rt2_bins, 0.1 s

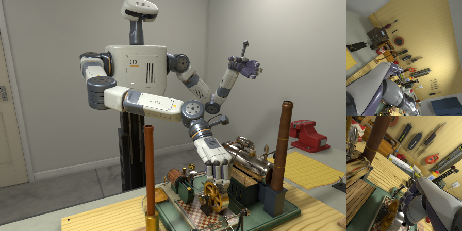R 765 3 121, 21 -1 -98, 98 -3 21, 0, tips 21 44 81, 16 54 126, 6 44 75, -10 40 67, -22 39 60. L 472 320 436, 45 -88 11, -88 -42 24, 96, tips 15 12 123, 21 -106 124, 4 -106 125, -13 -107 122, -28 -104 102. Camera 1179 -344 462, -87 42 -26, 44 90 0

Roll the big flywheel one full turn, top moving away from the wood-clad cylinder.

0 132 129 132 128 128 128 255 128 128 128 128 128 128 128 128 128 128 128 128 128 128 128 128 128 128 128 128 128 0 128 128 128 128 128 128 128 128 128 128 128 128 128 128 128
